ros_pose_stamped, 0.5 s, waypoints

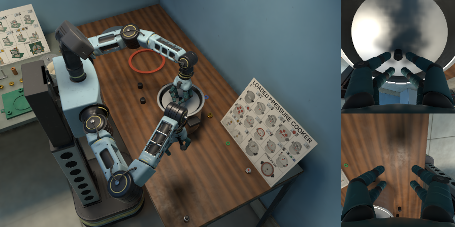R 347 -354 227, 0 0 -100, -100 0 0, 53, tips 19 -34 131, 19 35 131, -19 35 131, -19 -34 131. L 474 -80 180, -21 -11 -97, 59 -81 -4, 27, tips 19 22 130, 19 -22 131, -19 -15 130, -19 14 130. Base. Camera 97 -966 1282, 22 58 -78, 94 -35 0
right_pose: {position: {x: 0.3466, y: -0.3538, z: 0.2273}, orientation: {x: 0.706, y: -0.708, z: 0.001, w: 0.000}}
right_gripper: {position: 0.0527}
right_thumb: {thumb_x: 0.0186, thumb_y: -0.0343, thumb_z: 0.1313}
right_index: {index_x: 0.0186, index_y: 0.0346, index_z: 0.1314}
right_middle: {middle_x: -0.0186, middle_y: 0.0345, middle_z: 0.1313}
right_ring: {ring_x: -0.0186, ring_y: -0.0342, ring_z: 0.1313}
left_pose: {position: {x: 0.4740, y: -0.0800, z: 0.1796}, orientation: {x: 0.943, y: 0.309, z: -0.119, w: 0.020}}
left_gripper: {position: 0.0274}
left_thumb: {thumb_x: 0.0189, thumb_y: 0.0221, thumb_z: 0.1300}
left_index: {index_x: 0.0186, index_y: -0.0215, index_z: 0.1308}
left_middle: {middle_x: -0.0186, middle_y: -0.0145, middle_z: 0.1305}
left_ring: {ring_x: -0.0186, ring_y: 0.0141, ring_z: 0.1303}
base: {forward: 0.0000, left: 0.0000, turn_left: 0.000}

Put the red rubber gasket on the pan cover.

right_index: {index_x: 0.0186, index_y: 0.0347, index_z: 0.1313}
right_middle: {middle_x: -0.0186, middle_y: 0.0341, middle_z: 0.1312}
right_ring: {ring_x: -0.0186, ring_y: -0.0341, ring_z: 0.1313}
left_pose: {position: {x: 0.4812, y: 0.0081, z: 0.2131}, orientation: {x: 0.950, y: 0.297, z: -0.094, w: 0.017}}
left_gripper: {position: 0.0314}
left_thumb: {thumb_x: 0.0189, thumb_y: 0.0236, thumb_z: 0.1309}
left_index: {index_x: 0.0186, index_y: -0.0244, index_z: 0.1307}
left_middle: {middle_x: -0.0186, middle_y: -0.0234, middle_z: 0.1313}
left_ring: {ring_x: -0.0186, ring_y: 0.0234, ring_z: 0.1308}
